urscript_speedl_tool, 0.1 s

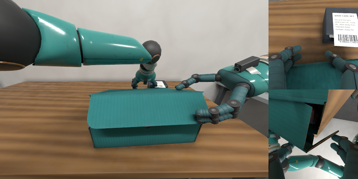R 147 116 204, -87 49 6, 5 21 -98, 89, tips 0 -54 146, 12 53 147, -12 52 146. L 50 193 462, -1 79 61, 100 6 -7, 59, tips 0 38 145, 12 -38 147, -12 -37 147. Base. Head 0 24. Camera 1074, 0 40 91, 100 0 0

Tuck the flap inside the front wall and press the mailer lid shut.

speedl(in_tool([0.000, 0.000, 0.000, 0.00, 0.00, 0.00]), a=5) # right
rq_move(75) # right
set_thumb([0.000, 0.000, 0.000]) # right
set_index([0.000, 0.000, 0.000]) # right
set_middle([0.000, 0.000, 0.000]) # right
speedl(in_tool([0.000, 0.000, 0.000, 0.00, 0.00, 0.00]), a=5) # left
rq_move(135) # left
set_thumb([0.000, 0.000, 0.000]) # left
set_index([0.000, 0.000, 0.000]) # left
set_middle([0.000, 0.000, 0.000]) # left
set_base([0.000, 0.000, 0.00])
set_head([0.00, 0.00])
